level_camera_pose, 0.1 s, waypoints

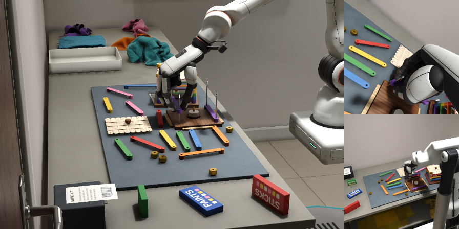R 18 627 1725, 1 100 -1, -98 0 -20, 11, tips 22 49 177, 34 81 178, 9 81 177, -15 61 79, -31 59 72. Base. Camera 711, 0 36 93, 100 0 0
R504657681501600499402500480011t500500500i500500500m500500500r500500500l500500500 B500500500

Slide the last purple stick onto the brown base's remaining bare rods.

R504666681500600500402500480000t501518494i498491497m499491496l501499501
